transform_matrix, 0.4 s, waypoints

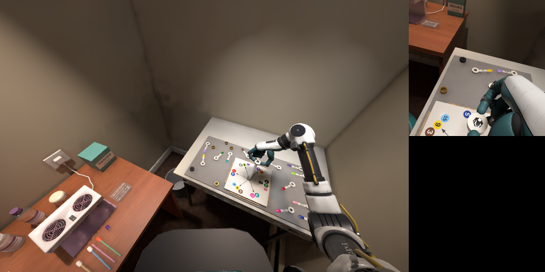R 430 -260 963, -34 24 -91, 57 82 0, 13, tips 17 27 107, 18 65 108, 6 44 65, -10 43 57, -22 41 52. Base. Camera 76 -7 1516, 70 -1 -72, -2 -100 0
matrix: -0.747 0.573 -0.337 0.430 0.522 0.819 0.237 -0.260 0.411 0.001 -0.911 0.963; gripper: 0.013; thumb: 0.017 0.027 0.107; index: 0.018 0.065 0.108; middle: 0.006 0.044 0.065; ring: -0.010 0.043 0.057; little: -0.022 0.041 0.052
base: 0.000 0.000 0.000

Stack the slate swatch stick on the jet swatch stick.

matrix: -0.747 0.574 -0.336 0.430 0.523 0.819 0.236 -0.260 0.411 0.001 -0.912 0.861; gripper: 0.000; thumb: 0.017 0.029 0.105; index: 0.018 0.061 0.106; ring: -0.011 0.043 0.057; little: -0.021 0.041 0.053
base: 0.000 0.000 -0.001
